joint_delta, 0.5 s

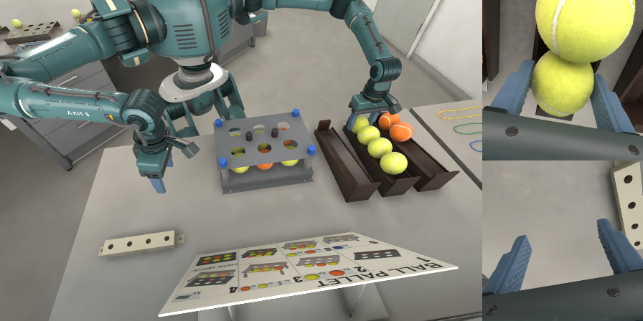R joints 100 62 -104 113 92 -92 -3, 399 -303 162, -8 -12 -99, 80 -60 0, 70. L joints 82 52 -99 78 88 -73 0, 521 349 48, 1 0 -100, -45 -89 0, 58. Torso joints 398. Base. Camera 791 -307 626, -53 31 -79, 57 82 -6

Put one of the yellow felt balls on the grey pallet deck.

L570521539549518400522496 B500500500
